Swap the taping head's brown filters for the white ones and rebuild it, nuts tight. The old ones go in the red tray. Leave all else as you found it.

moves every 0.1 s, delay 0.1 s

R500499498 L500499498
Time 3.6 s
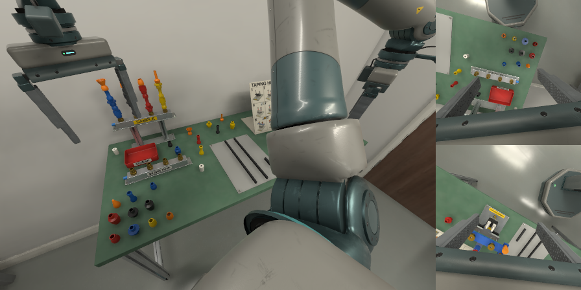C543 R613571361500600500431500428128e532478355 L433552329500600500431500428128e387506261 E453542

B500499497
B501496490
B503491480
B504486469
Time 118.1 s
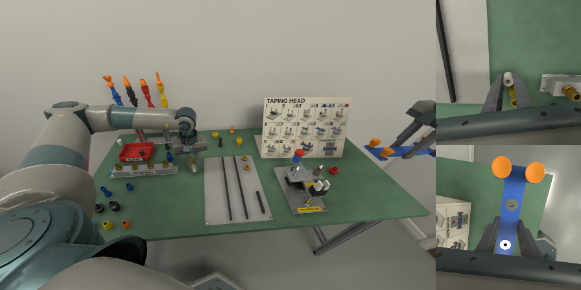C542 R664596347500600500506500400037e644542265 L472635364500600500403500476021e388561351 E526542

L509452497500496500500
L521461494500492500500
L540472490500485500500e540488524
L556477487500478500500
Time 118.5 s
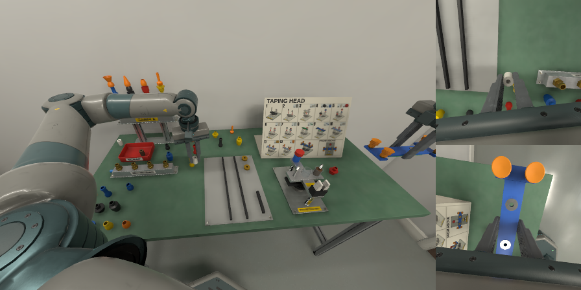C542 R664596348500600500506500400037e644542265 L476620363500600500404500470021e390555353 E526542

L567479485500474500500
L571478483500472500500
L572478483500472500500
L572478482500471499500e577485519
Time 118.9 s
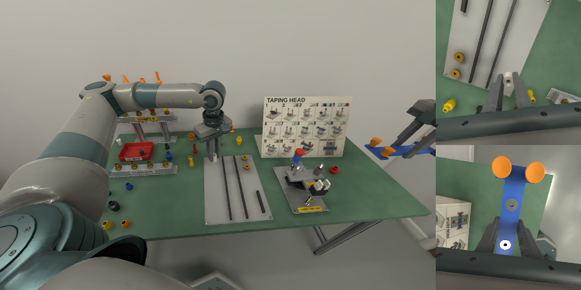C543 R664595347500600500506500400037e644542265 L499612358499600500418500443021e411551363 E526542

Re498499504 L572478483500471499500
L572478483500471499500e576485509
L573478483500472499500e577487504
L572480482500472499500e575489499
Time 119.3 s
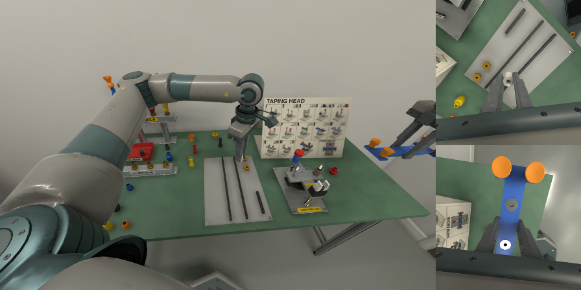C542 R664597347500600500506500400037e644543265 L524606352499600500443499418021e438546368 E526542

L572480483501471499500
L572482484501471499500
L573487483501471499500
L571491484500472499500
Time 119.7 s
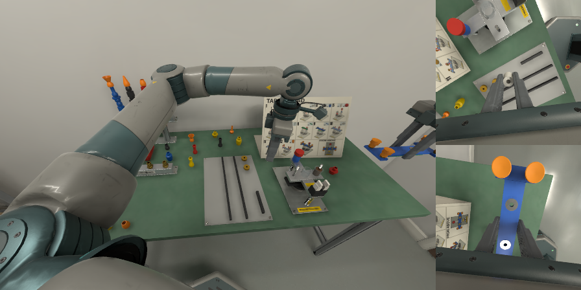C542 R664596347500600500506500400037e644543265 L550599346499600500474499403021e464540366 E526542

L562496486500475499500
L548500489501480499500
L529507493501487499500
L513511497
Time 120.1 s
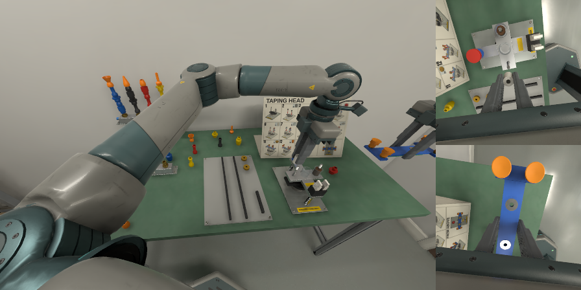C542 R664596347500600500506500400037e643543265 L571598341499600499503499400021e486538360 E526542

L503510499
hold
L499501500500500499500
hold
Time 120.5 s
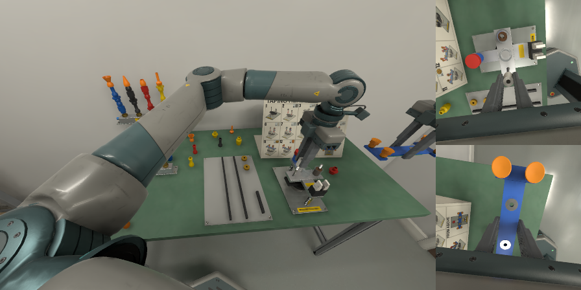C542 R664596347500600500506500400037e644543265 L573601341500600500506500400021e490540358 E526542

hold
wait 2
L497499499
hold
L497498499
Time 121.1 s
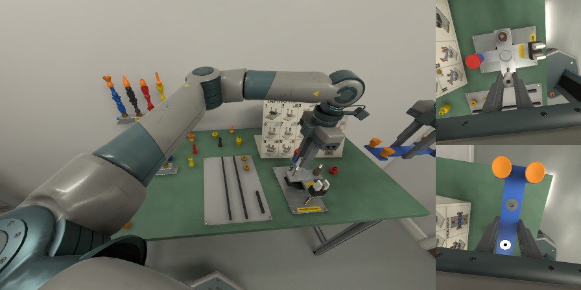C542 R664596347500600500506500400037e644543265 L573601341500600500506500400021e490540359 E526542

hold
hold
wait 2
L499500500
L499501500
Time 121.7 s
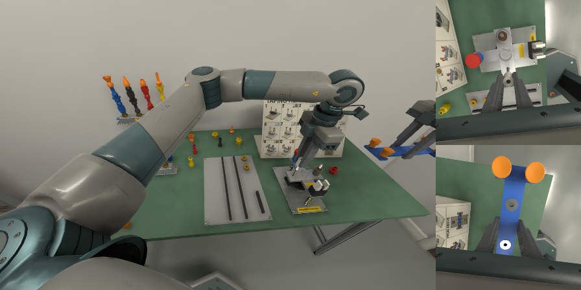C542 R664596347500600500506500400037e644543265 L573601341500600500506500400021e489540359 E526542

L499503500
L498504499
L498505499
L498505499
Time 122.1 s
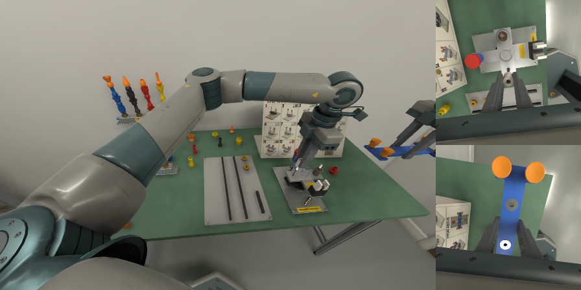C542 R664596347500600500506500400037e644543265 L573602341500600500506500400021e490540359 E526542

L498505499
L499505499
L499505499
L499504499
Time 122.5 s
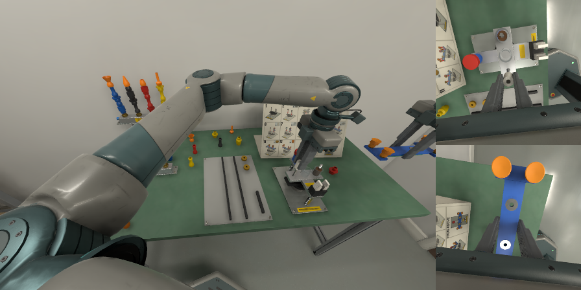C542 R664596347500600500506500400037e644543265 L573604341500600500506500400021e489542359 E526542

L498504500
L498504500
L498505500
L499505499
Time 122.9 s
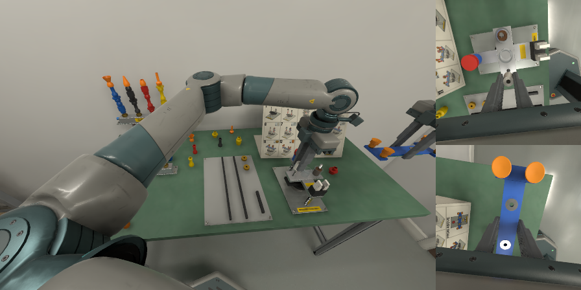C542 R664596347500600500506500400037e644543265 L573606341500600500506500400021e489543359 E526542

hold
L499499499
hold
hold
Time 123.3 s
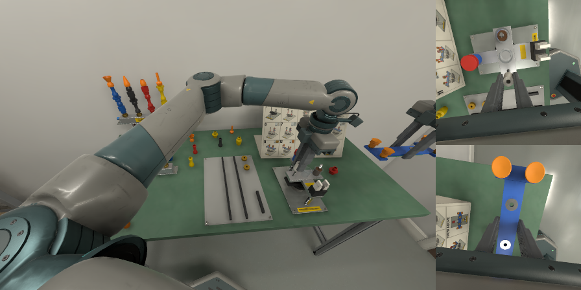C542 R664596348500600500506500400037e644543265 L573607341500600500506500400021e490543359 E526542

hold
hold
hold
L498498499
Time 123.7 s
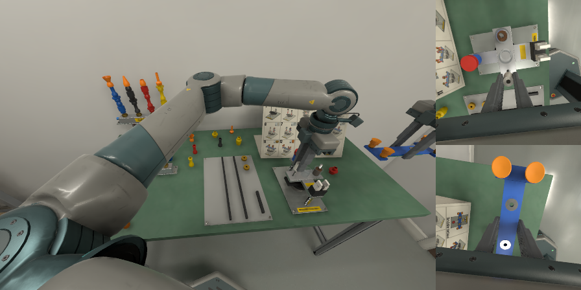C542 R664596347500600500506500400037e644543265 L573607341500600500506500400021e490543359 E526542

L498497499
hold
hold
L498500499
L499502499
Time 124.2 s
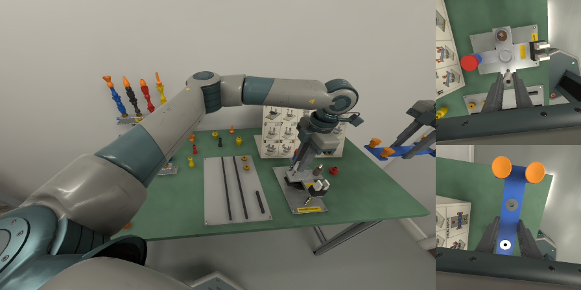C542 R664596347500600500506500400037e644543265 L573606341500600500506500400021e489543359 E526542

L499503499
L499502499
L498499499
hold
hold
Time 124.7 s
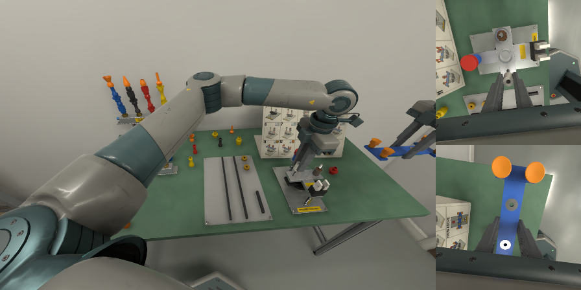C542 R664596347500600500506500400037e644543265 L573607341500600500506500400021e490543359 E526542

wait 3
L499499499
L499497499
hold
hold
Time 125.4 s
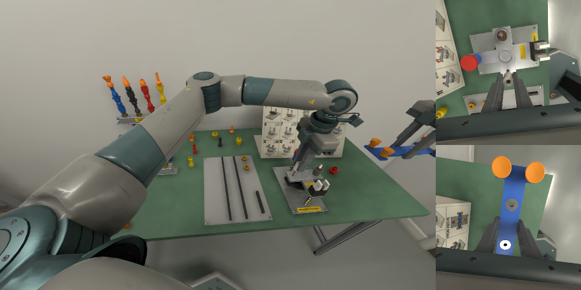C542 R664596347500600500506500400037e644543265 L573606341500600500506500400021e490543359 E526542

L499500499
L499503499
L499504499
hold
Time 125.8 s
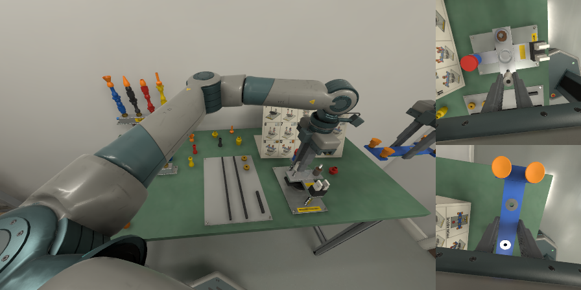C542 R664596347500600500506500400037e644543265 L573607341500600500506500400021e490543359 E526542

L498499499
hold
hold
hold
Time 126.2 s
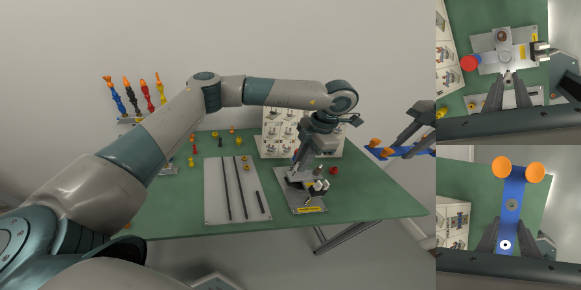C542 R664596347500600500506500400037e643543265 L573607341500600500506500400021e490543359 E526542

hold
hold
L499498500
L499497500
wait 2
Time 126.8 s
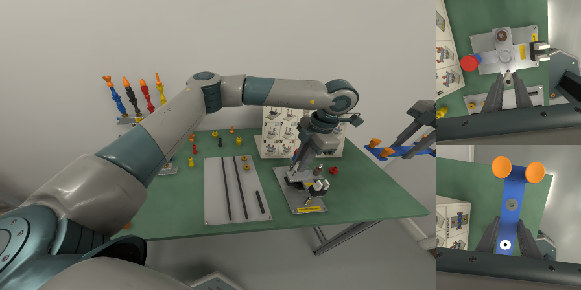C542 R664596347500600500506500400037e644543265 L573606341500600500506500400021e490543359 E526542

L498501499
L498503499
L498504500
L498499499
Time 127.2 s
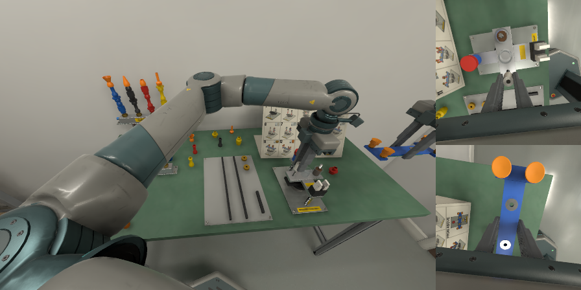C542 R664596347500600500506500400037e644543265 L573607341500600500506500400021e490543359 E526542

hold
hold
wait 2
L499499500
hold
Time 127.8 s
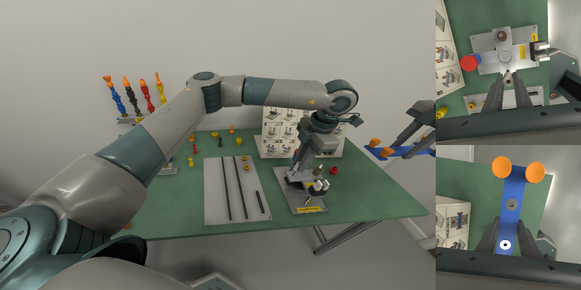C542 R664596347500600500506500400037e643543265 L573607341500600500506500400021e490543359 E526542

L499498500
L498497500
hold
L498498499
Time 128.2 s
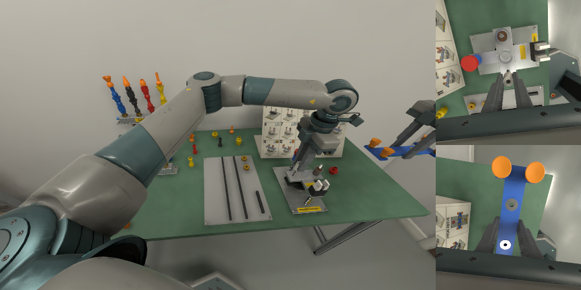C542 R664596347500600500506500400037e643543265 L573606341500600500506500400021e490543359 E526542

L499501499
L499504499
hold
hold
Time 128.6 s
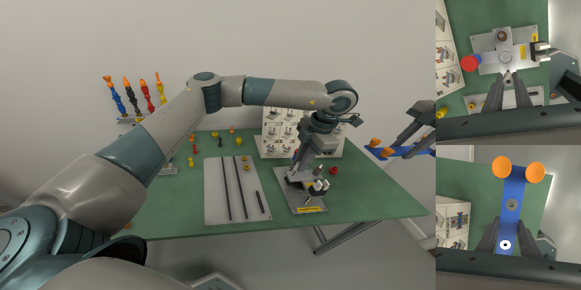C542 R664596347500600500506500400037e644543265 L573607341500600500506500400021e490543359 E526542

hold
L498507499
L498514499
L498520499500500500504
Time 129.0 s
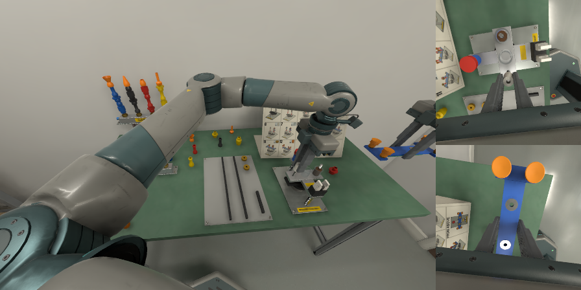C542 R664596347500600500506500400037e644543265 L573609341500600500506500400021e490544359 E526542

L498521500
L499518500
L499513499
L499507499
